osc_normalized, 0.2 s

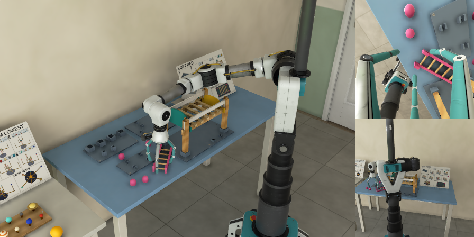R 571 140 63, 4 0 -100, 11 -99 1, 98, tips 0 -55 200, 48 27 200, -48 28 200. Base. Camera 93 1671 1296, 21 -83 -52, -97 -24 0

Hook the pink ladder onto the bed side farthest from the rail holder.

[-0.001, 0.000, -0.031, 0.000, 0.000, 0.000, -0.13, 0.000, 0.000, 0.000, 0.000, 0.000, 0.000, 0.000, 0.000, 0.000, 0.000, 0.000, 0.000]
